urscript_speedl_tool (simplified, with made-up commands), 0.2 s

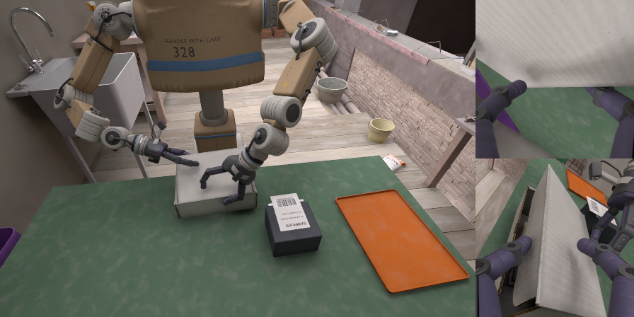R -157 492 555, 93 37 -7, 12 -48 -87, 48, tips 0 -32 146, 0 32 147. L -89 528 453, -64 77 0, 75 61 -26, 62, tips 0 40 147, 0 -38 146. Base. Camera 615, -3 66 75, 100 5 0

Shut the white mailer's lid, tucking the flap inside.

right: speedl(in_tool([-0.033, -0.041, 0.008, -0.12, 0.03, -0.38]), a=5)
right: rq_move(190)
right: set_thumb([0.000, 0.000, 0.000])
right: set_index([0.000, 0.000, 0.000])
left: speedl(in_tool([0.000, 0.000, 0.000, 0.00, 0.00, 0.00]), a=5)
left: rq_move(134)
left: set_thumb([0.000, -0.003, -0.006])
left: set_index([0.000, 0.000, 0.000])
set_base([0.000, 0.000, 0.00])
